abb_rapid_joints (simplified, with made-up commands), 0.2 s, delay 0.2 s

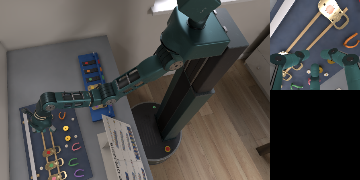R joints -5 49 64 10 -73 165, 680 70 97, 0 0 -100, -94 -34 0, 26, tips 0 -21 152, 19 11 153, -18 10 153. Torso joints 626. Base. Camera 419 488 1135, -19 -46 -87, -97 24 9
MoveAbsJ [-4.9,48.6,63.7,10.0,-73.3,165.5], v10, fine, tool0;
g_MoveTo 25.7;
Set_thumb [0.0,-21.0,152.3];
Set_index [18.6,10.7,152.7];
Set_middle [-18.1,10.5,152.8];
Set_torso [625.6];
Set_base [0.0,0.0,0.0];

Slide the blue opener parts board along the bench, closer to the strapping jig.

MoveAbsJ [-4.9,48.9,64.5,9.9,-74.4,165.7], v150, fine, tool0;
g_MoveTo 25.9;
Set_thumb [0.0,-21.2,152.9];
Set_index [18.3,11.1,153.0];
Set_middle [-18.6,10.3,152.9];
Set_torso [583.2];
